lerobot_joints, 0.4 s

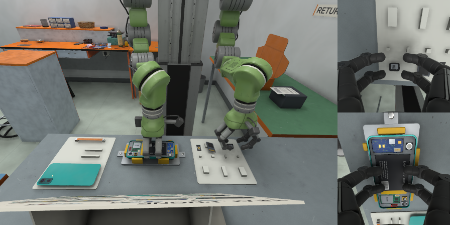R joints -12 -12 57 62 129 136 141, 485 -109 27, 1 0 -100, 100 1 1, 33, tips 18 -25 129, 18 23 129, -18 24 129, -18 -25 129. L joints -6 -29 78 54 135 123 -126, 470 169 34, 8 4 -100, 2 -100 -4, 29, tips 18 23 131, 18 -22 131, -18 -23 131, -18 22 130. Torso joints 742. Base. Camera 861 -70 440, -82 2 -57, 0 100 3
{"right_j1.pos": -12.3, "right_j2.pos": -11.7, "right_j3.pos": 57.4, "right_j4.pos": 61.5, "right_j5.pos": 129.2, "right_j6.pos": 135.5, "right_j7.pos": 141.2, "right_grip.pos": 26, "right_thumb_x.pos": 18.4, "right_thumb_y.pos": -25.3, "right_thumb_z.pos": 128.7, "right_index_x.pos": 18.4, "right_index_y.pos": 23.5, "right_index_z.pos": 129.0, "right_middle_x.pos": -18.4, "right_middle_y.pos": 23.7, "right_middle_z.pos": 128.9, "right_ring_x.pos": -18.4, "right_ring_y.pos": -25.0, "right_ring_z.pos": 128.5, "left_j1.pos": -5.9, "left_j2.pos": -29.4, "left_j3.pos": 78.4, "left_j4.pos": 54.3, "left_j5.pos": 134.7, "left_j6.pos": 122.9, "left_j7.pos": -126.1, "left_grip.pos": 23, "left_thumb_x.pos": 18.4, "left_thumb_y.pos": 22.6, "left_thumb_z.pos": 130.8, "left_index_x.pos": 18.4, "left_index_y.pos": -22.1, "left_index_z.pos": 130.5, "left_middle_x.pos": -18.4, "left_middle_y.pos": -22.6, "left_middle_z.pos": 130.7, "left_ring_x.pos": -18.4, "left_ring_y.pos": 22.3, "left_ring_z.pos": 130.5, "t1.pos": 741.7, "forward.pos": 0.0, "left.pos": 0.0, "turn_left.pos": 0.0}

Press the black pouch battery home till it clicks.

{"right_j1.pos": -12.3, "right_j2.pos": -10.7, "right_j3.pos": 54.0, "right_j4.pos": 61.5, "right_j5.pos": 131.3, "right_j6.pos": 132.4, "right_j7.pos": 143.3, "right_grip.pos": 28, "right_thumb_x.pos": 18.4, "right_thumb_y.pos": -24.0, "right_thumb_z.pos": 132.3, "right_index_x.pos": 18.4, "right_index_y.pos": 26.5, "right_index_z.pos": 132.7, "right_middle_x.pos": -18.4, "right_middle_y.pos": 25.7, "right_middle_z.pos": 131.8, "right_ring_x.pos": -18.4, "right_ring_y.pos": -24.9, "right_ring_z.pos": 132.2, "left_j1.pos": -5.9, "left_j2.pos": -28.7, "left_j3.pos": 78.4, "left_j4.pos": 53.7, "left_j5.pos": 134.6, "left_j6.pos": 123.2, "left_j7.pos": -126.3, "left_grip.pos": 23, "left_thumb_x.pos": 18.4, "left_thumb_y.pos": 22.2, "left_thumb_z.pos": 130.1, "left_index_x.pos": 18.4, "left_index_y.pos": -22.6, "left_index_z.pos": 130.6, "left_middle_x.pos": -18.4, "left_middle_y.pos": -23.0, "left_middle_z.pos": 130.6, "left_ring_x.pos": -18.4, "left_ring_y.pos": 22.4, "left_ring_z.pos": 130.5, "t1.pos": 739.9, "forward.pos": 0.0, "left.pos": 0.1, "turn_left.pos": 0.0}
